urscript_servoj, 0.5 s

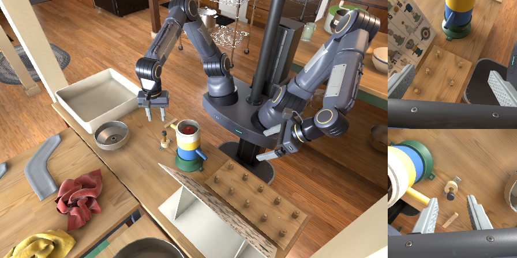R joints -17 31 0 82 -20 74 -22, 503 -136 1021, -1 0 -100, 71 -70 -1, 42. L joints 26 -6 -3 116 26 68 -110, 342 260 1047, 25 -62 -74, -93 -38 0, 110. Torso joints 494. Base. Camera 883 454 1670, -49 -49 -72, -70 71 0
servoj([-0.2891, 0.5424, -0.0069, 1.4372, -0.3432, 1.2840, -0.3874]) # right
rq_move(157) # right
servoj([0.4525, -0.1005, -0.0581, 2.0324, 0.4539, 1.1825, -1.9131]) # left
rq_move(1) # left
set_torso([0.494])
set_base([0.000, 0.000, 0.0000])

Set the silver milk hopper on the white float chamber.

servoj([-0.0622, 0.6649, -0.0457, 1.3058, -0.3458, 1.2037, -0.6313]) # right
set_base([0.000, 0.000, -0.0001])
